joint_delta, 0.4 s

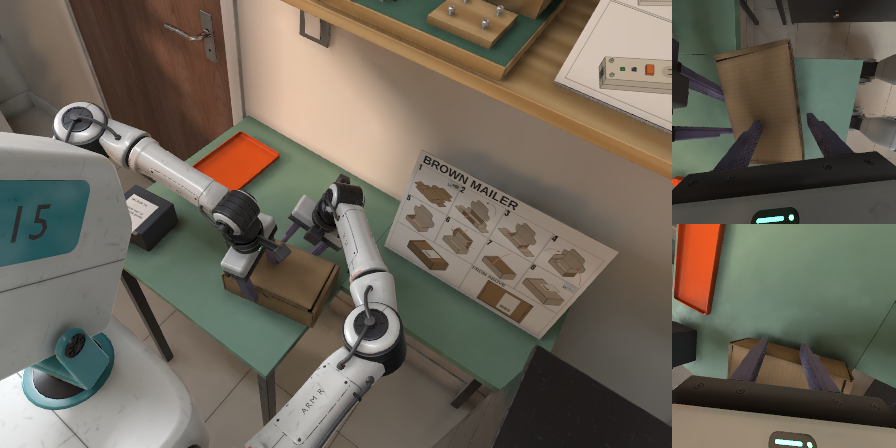R joints 98 8 -106 58 -58 66 30, 567 40 56, -2 38 -92, 22 -90 -38, 60. L joints 107 22 -102 106 -85 77 7, 438 37 81, 16 -3 -99, -96 -24 -15, 84. Torso joints 272. Base. Camera 68 -341 955, 53 31 -79, 60 -80 9

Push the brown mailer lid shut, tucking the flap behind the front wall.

R500499500498500501499500 L486496490503486489508499 B500500500
